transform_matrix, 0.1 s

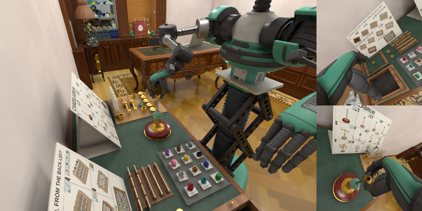R 468 -56 218, -2 1 -100, 71 -71 -2, 21, tips 16 30 123, 24 65 125, 6 66 125, -11 43 56, -22 42 51. L 395 430 315, 0 1 -100, -100 0 0, 96, tips 15 12 123, 21 -106 124, 4 -106 125, -13 -107 122, -28 -104 102. Base. Camera 734 544 579, -34 -77 -53, -91 41 0
right matrix: 0.708 0.706 -0.015 0.468 0.706 -0.708 0.009 -0.056 -0.004 -0.017 -1.000 0.218; gripper: 0.021; thumb: 0.016 0.030 0.123; index: 0.024 0.065 0.125; middle: 0.006 0.066 0.125; ring: -0.011 0.043 0.056; little: -0.022 0.042 0.051
left matrix: -0.002 -1.000 -0.002 0.395 -1.000 0.002 0.008 0.430 -0.008 0.002 -1.000 0.315; gripper: 0.096; thumb: 0.015 0.012 0.123; index: 0.021 -0.106 0.124; middle: 0.004 -0.106 0.125; ring: -0.013 -0.107 0.122; little: -0.028 -0.104 0.102
base: 0.000 0.000 0.000

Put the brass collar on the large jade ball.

right matrix: 0.708 0.706 -0.002 0.469 0.706 -0.708 0.010 -0.056 0.006 -0.008 -1.000 0.210; gripper: 0.006; thumb: 0.020 0.062 0.109; index: 0.021 0.049 0.119; middle: 0.006 0.049 0.117; ring: -0.011 0.044 0.056; little: -0.022 0.041 0.051
